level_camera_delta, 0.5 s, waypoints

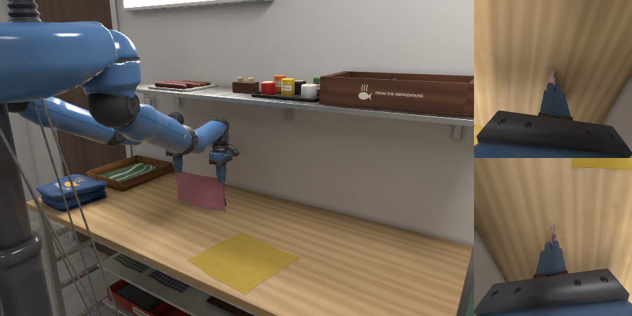R -74 562 1492, 1 100 0, -57 0 -82, 2. L -272 564 1624, 0 100 0, 59 0 81, 2. Base. Camera 724, -1 30 95, 100 2 0

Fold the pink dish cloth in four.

R503500499500500500499 L503500499500500500499 B499506501
